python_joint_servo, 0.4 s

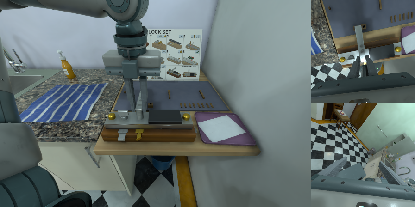R joints 146 -7 0 117 118 -75 36, -145 -2 442, -37 78 -51, 60 61 52, 128. L joints 144 44 -109 131 131 -82 97, 372 190 108, 1 0 -100, 33 -94 0, 23. Torso joints 529. Base. Head 22 39. Camera 130 33 350, 72 30 -63, 38 -92 0
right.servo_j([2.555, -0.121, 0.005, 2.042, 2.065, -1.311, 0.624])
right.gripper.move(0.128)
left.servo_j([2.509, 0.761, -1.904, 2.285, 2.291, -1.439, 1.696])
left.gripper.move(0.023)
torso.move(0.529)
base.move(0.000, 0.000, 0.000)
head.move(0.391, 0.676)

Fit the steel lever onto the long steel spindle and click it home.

right.servo_j([2.553, -0.121, 0.005, 2.037, 2.066, -1.314, 0.619])
left.servo_j([2.486, 0.765, -1.919, 2.313, 2.261, -1.412, 1.709])
left.gripper.move(0.010)
torso.move(0.528)
